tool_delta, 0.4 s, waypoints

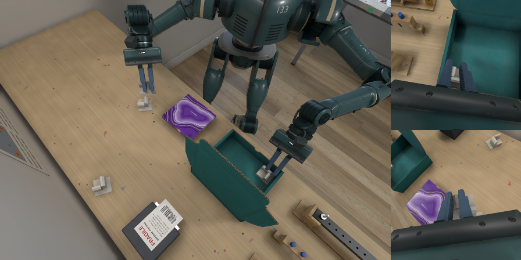R -126 533 443, 12 72 -68, -99 3 -15, 12. L 279 619 201, -38 74 -55, -70 16 70, 16. Base. Camera 710, 5 88 48, 100 -5 0

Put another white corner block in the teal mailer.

R544379581525498483496 L517500485500500500500 B500500500
